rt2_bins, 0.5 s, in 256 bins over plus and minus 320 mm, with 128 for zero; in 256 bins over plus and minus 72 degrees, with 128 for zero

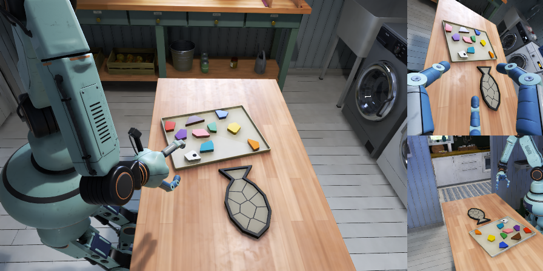R 292 -82 1037, 38 74 -55, 92 -39 10, 93, tips 0 -60 147, 45 26 147, -45 26 147. Base. Camera 356 -583 1604, 3 73 -69, 100 -2 3

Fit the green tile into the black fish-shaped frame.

0 141 160 120 106 147 151 155 128 134 128 123 125 128 133 125 128 128 128 128
